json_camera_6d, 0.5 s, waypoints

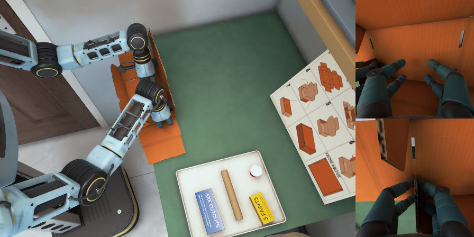R -48 2 979, 15 36 92, -26 -88 39, 0, tips 18 -2 128, 19 4 129, -19 4 128, -19 -2 128. L -108 -120 1012, 10 64 76, -22 -74 64, 43, tips 18 33 132, 19 -26 131, -19 -26 131, -19 29 132. Base. Camera 901, -4 -43 -90
{"right": {"position": [-0.048, 0.002, 0.979], "rotation": [-0.952, 0.302, 0.042, -0.263, -0.883, 0.388], "gripper": 0.000, "thumb": [0.018, -0.002, 0.128], "index": [0.019, 0.004, 0.129], "middle": [-0.019, 0.004, 0.128], "ring": [-0.019, -0.002, 0.128]}, "left": {"position": [-0.108, -0.120, 1.012], "rotation": [-0.971, 0.229, -0.064, -0.216, -0.735, 0.643], "gripper": 0.043, "thumb": [0.018, 0.033, 0.132], "index": [0.019, -0.026, 0.131], "middle": [-0.019, -0.026, 0.131], "ring": [-0.019, 0.029, 0.132]}, "base": [0.000, 0.000, 0.000]}

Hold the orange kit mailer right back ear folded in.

{"right": {"position": [-0.048, 0.006, 0.985], "rotation": [-0.954, 0.298, 0.034, -0.262, -0.882, 0.393], "gripper": 0.001, "thumb": [0.018, 0.014, 0.119], "index": [0.019, -0.022, 0.112], "middle": [-0.019, -0.021, 0.112], "ring": [-0.019, 0.021, 0.112]}, "left": {"position": [-0.135, -0.201, 0.995], "rotation": [-0.987, 0.051, 0.150, 0.043, -0.825, 0.564], "gripper": 0.037, "thumb": [0.018, 0.027, 0.131], "index": [0.019, -0.026, 0.131], "middle": [-0.019, -0.026, 0.131], "ring": [-0.019, 0.026, 0.132]}, "base": [0.000, 0.000, 0.000]}
